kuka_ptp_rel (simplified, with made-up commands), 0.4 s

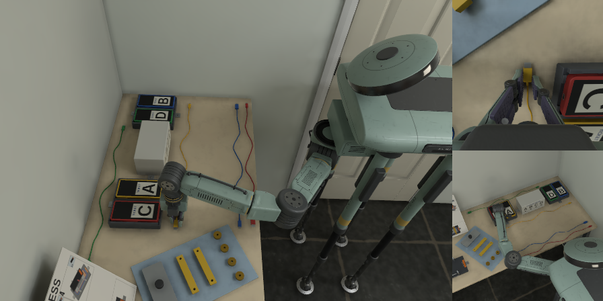R joints -64 102 83 78 -100 -99 -104, 762 242 868, 0 0 -100, 100 -2 0, 15. Torso joints 552. Base. Camera 648 881 1983, -4 -65 -76, -100 0 5

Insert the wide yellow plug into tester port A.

PTP_REL {A1 0.19, A2 0.59, A3 -0.56, A4 -0.54, A5 -0.37, A6 -0.72, A7 0.16}
GRIP(0.3)
